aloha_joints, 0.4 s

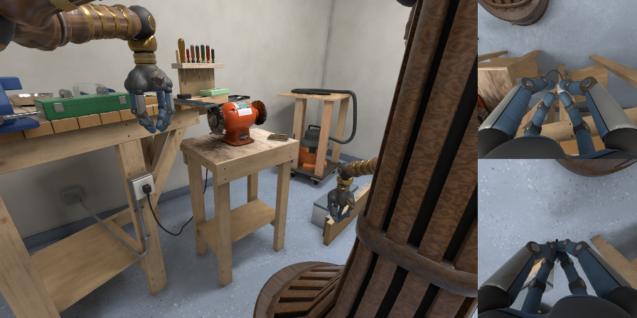R joints -5 -19 31 76 11 -60 -36, 259 -451 371, 0 0 -100, 100 8 0, 0, tips 0 -9 179, 11 -1 180, 0 10 180, -11 1 180. L joints 70 72 -92 123 74 -97 3, 551 328 950, 0 0 -100, -65 76 0, 20, tips 0 20 179, 20 0 179, 0 -20 179, -19 0 179. Torso joints 352. Base. Camera -150 569 1123, 71 -59 -39, -64 -77 -1
[1.223, 1.260, -1.614, 2.142, 1.283, -1.702, 0.046, 0.10, 0.000, 0.020, 0.179, 0.020, 0.000, 0.179, 0.000, -0.020, 0.179, -0.019, 0.000, 0.179, -0.080, -0.324, 0.548, 1.319, 0.197, -1.048, -0.627, 0.00, 0.000, -0.009, 0.179, 0.011, -0.001, 0.180, 0.000, 0.010, 0.180, -0.011, 0.001, 0.180, 0.352, 0.000, 0.000, 0.000]

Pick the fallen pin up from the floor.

[1.223, 1.256, -1.622, 2.140, 1.275, -1.696, 0.046, 0.10, 0.000, 0.019, 0.179, 0.019, 0.000, 0.179, 0.000, -0.020, 0.179, -0.019, 0.000, 0.179, -0.084, -0.317, 0.556, 1.300, 0.197, -1.037, -0.632, 0.00, 0.000, -0.004, 0.176, 0.002, 0.000, 0.175, 0.000, 0.001, 0.176, -0.001, 0.000, 0.175, 0.396, 0.000, 0.000, 0.000]
